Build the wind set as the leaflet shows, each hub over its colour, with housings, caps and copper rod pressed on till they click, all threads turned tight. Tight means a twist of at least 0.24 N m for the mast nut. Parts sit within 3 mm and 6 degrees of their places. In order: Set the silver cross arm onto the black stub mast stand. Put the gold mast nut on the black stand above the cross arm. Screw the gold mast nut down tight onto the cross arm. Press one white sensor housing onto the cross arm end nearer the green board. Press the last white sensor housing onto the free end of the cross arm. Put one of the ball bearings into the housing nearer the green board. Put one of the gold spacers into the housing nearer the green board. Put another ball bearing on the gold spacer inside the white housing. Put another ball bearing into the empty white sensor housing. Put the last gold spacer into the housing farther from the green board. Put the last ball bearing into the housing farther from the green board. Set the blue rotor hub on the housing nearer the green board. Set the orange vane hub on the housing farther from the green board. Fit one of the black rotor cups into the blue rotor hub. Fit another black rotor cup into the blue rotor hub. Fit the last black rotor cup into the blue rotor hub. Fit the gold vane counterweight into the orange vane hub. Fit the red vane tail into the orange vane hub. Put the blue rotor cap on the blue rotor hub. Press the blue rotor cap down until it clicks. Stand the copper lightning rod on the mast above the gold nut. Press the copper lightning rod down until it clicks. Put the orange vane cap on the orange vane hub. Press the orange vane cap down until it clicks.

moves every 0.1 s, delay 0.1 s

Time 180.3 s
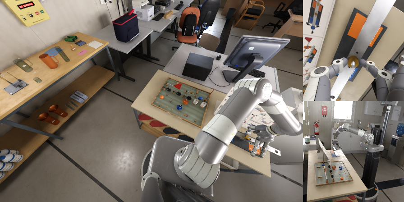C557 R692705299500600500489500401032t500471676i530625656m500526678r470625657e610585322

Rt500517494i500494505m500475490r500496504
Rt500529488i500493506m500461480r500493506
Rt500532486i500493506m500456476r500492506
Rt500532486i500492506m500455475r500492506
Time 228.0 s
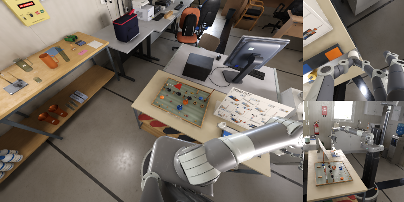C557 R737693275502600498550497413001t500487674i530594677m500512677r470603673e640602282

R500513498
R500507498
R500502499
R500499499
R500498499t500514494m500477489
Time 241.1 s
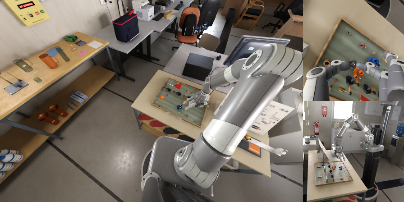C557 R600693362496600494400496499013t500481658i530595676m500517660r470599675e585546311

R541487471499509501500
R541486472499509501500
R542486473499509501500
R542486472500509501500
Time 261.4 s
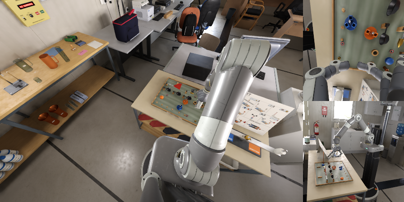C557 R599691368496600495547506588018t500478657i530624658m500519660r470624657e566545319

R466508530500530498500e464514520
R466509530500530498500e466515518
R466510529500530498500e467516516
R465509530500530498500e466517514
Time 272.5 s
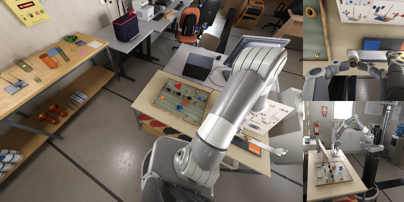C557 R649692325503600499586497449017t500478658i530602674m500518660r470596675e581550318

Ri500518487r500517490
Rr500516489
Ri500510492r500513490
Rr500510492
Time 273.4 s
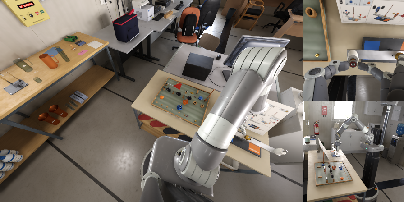C557 R649692325503600499586497449019t500477657i530624658m500520660r470624658e582550318

Rt500502499i500499501m500497499r500498502
Rt500500501i500501499m500502501r500503498
hold
R500497500
R500492500i500502498
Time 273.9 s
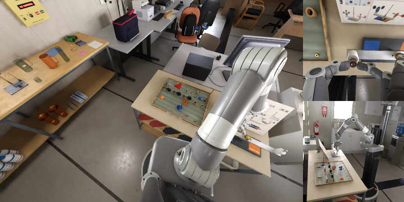C557 R649692325503600499586497449017t500479658i530623659m500519660r470625657e581550318

R497484501500499500500
R491474504500496501500
R481471509500491501500i500503497
R468477515500485500500e471481490
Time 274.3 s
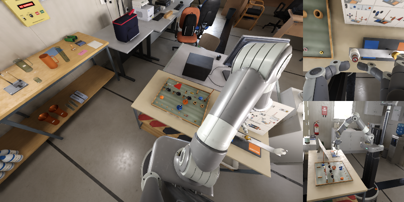C557 R646683326502600499588498453018t500478658i530623659m500520660r470625657e577545315

R460490519499482500500
R457506521499480501500
R458517521500480501500
R459521520500480501500
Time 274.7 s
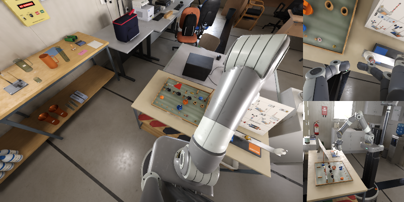C557 R629682334502600499598498480018t500478658i530622659m500520660r470625657e567539312

R458522519500480501500
R458523520500481500500
R460525519500482500500
R464530517501484501500
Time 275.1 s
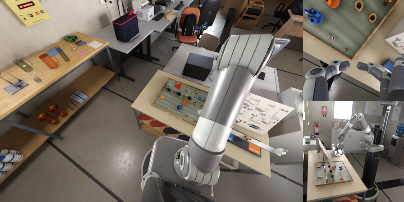C557 R611692343502600500599498510018t500478658i530622659m500520660r470625657e562540315

R466534515501484501500
R468535515501485500500
R469534515501486500500
R471530514500487500500
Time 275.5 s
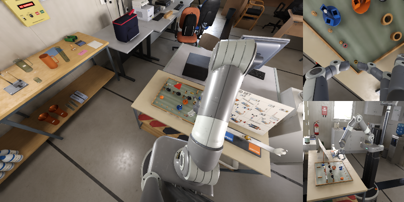C557 R595707350502600500594498534018t500478658i530622659m500520660r470625657e561547322

R478523511500489500500
R485515507501493500500
R492508503501497501500
R497503501
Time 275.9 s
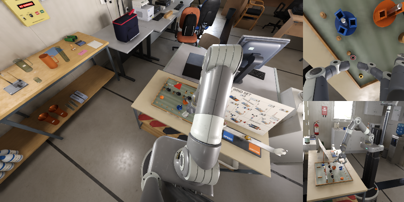C557 R587716354502600501588498547018t500478658i530622659m500520660r470625657e561554329

hold
hold
hold
hold
hold
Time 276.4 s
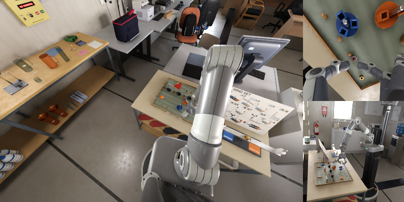C557 R586716354501600501588499547018t500478658i530622659m500520660r470625657e562554329

hold
R501504500
R502508500500499500500
R502514500
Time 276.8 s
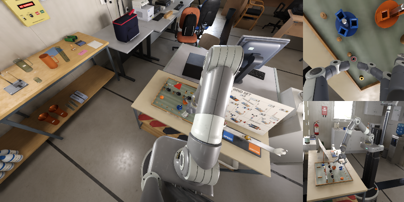C557 R587718354501600501588499547018t500478658i530622659m500520660r470625657e562555329

R501517501
R500514500
R500509500
R500505500
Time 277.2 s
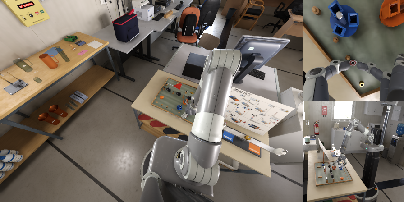C557 R587724354501600501588499548018t500478658i530622659m500520660r470625657e565560332

R500501500
hold
hold
Rt500504500i500502498m500496500
Rt500505500
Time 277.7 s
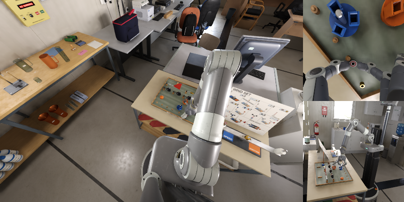C557 R587724354501600501588499548018t500479658i530622659m500520660r470625657e566561333

Rm500495500
Rt500499500m500500501
Rt500501498i500502498m500497498r500499501
Rt500502498i500498501m500494497r500495505
Rt500504498i500494505m500494497r500491508
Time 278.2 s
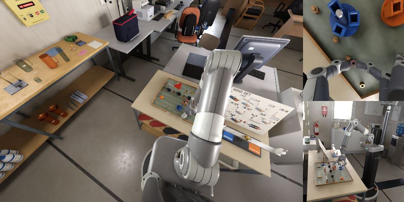C557 R587724354501600501588499548013t500481658i530621660m500517660r470625657e566561333

Rt500503499i500494505m500496498r500491507
Rt500502499i500498501m500497499r500493505
Ri500500499
Ri500502498r500496503
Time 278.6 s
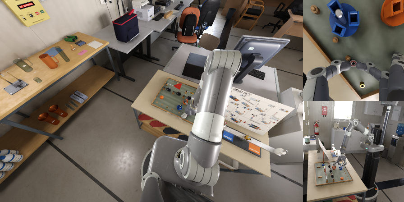C557 R587724354501600501588499548013t500481658i530614666m500517660r470615665e566561333

R500500500m500496498r500495503
R500495500t500503499i500503498r500495503
R501487499
R505475497t500502499i500503498r500497502
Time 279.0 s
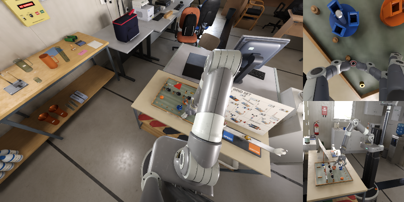C557 R587723354501600501588498548013t500481658i530611668m500517660r470609668e566560332

R511467493i500502498m500497499r500499501
R524467487500500499500i500502498r500501500
R535471480m500496498r500501499
R541474478t500503499i500503498r500499500
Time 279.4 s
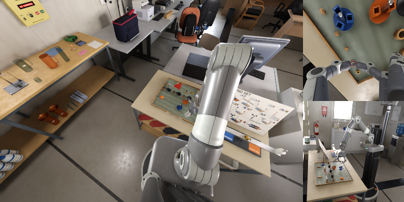C557 R593711351502600501588498548013t500481658i530612668m500517660r470608670e564550325

R542475477t500503498i500503498m500495497r500498501
R541475477i500502499m500496498r500496502
R541475477500500499500
R542476477r500498501
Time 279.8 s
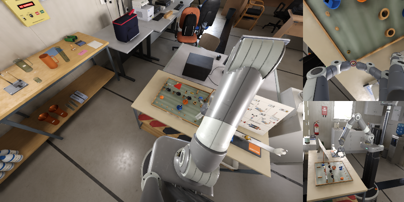C557 R611699341502600502588498548013t500481658i530613667m500517660r470607670e572542314

R543478477t500502499i500501499r500501500
R543481477i500502498m500497499r500503498
R544484476r500504498
R545488475500500499500i500499500
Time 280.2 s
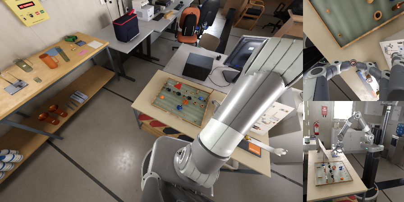C557 R630689331503600502588497548013t500481658i530613667m500517660r470606671e578538305

R546493475i500497502e521504491
R547497474500499499500e523508493
R547498474
R546497474
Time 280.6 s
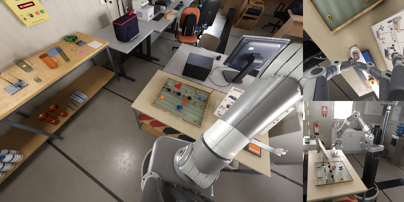C557 R650686320503600502587496548013t500481658i530611667m500517660r470609669e588540300

R546496474i500498501m500496498
R547497475501500499500m500497498
R547497475
R547497474500500498500i500501500r500501499
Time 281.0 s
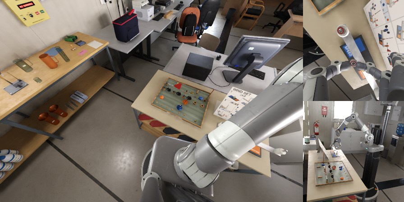C557 R671684309504600503587496549013t500481658i530609669m500517660r470609669e600545296

R546497474i500501499
R545497475
R546496474501500499500
R547497474
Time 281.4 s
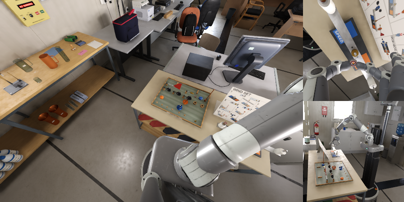C557 R691683297505600503587495549013t500481658i530609668m500517660r470610668e611552290

R547497474
R546497475
R546497475500500498500
R546498475
